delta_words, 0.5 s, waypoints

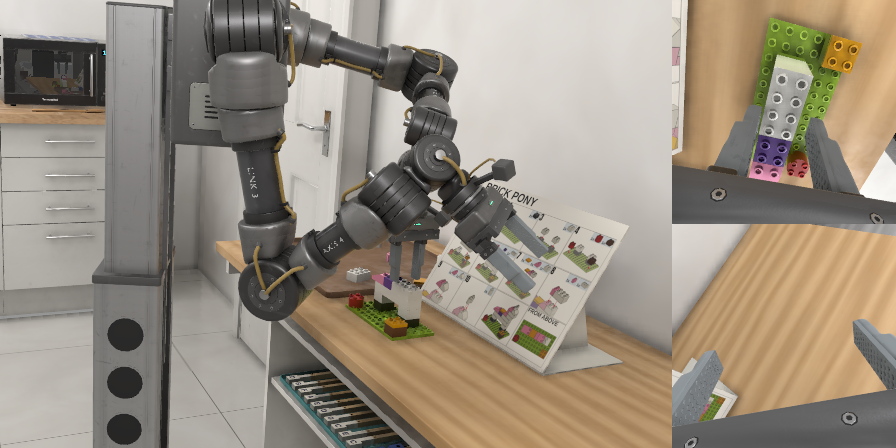R 309 315 1122, 76 63 -17, -36 19 -91, 110. L 171 460 1510, 0 100 0, -89 0 -46, 38. Base. Camera 566, 2 24 97, 100 -7 0

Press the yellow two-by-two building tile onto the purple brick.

R right 0 L left 66 up 15 away 90 ccw 15 B500500500
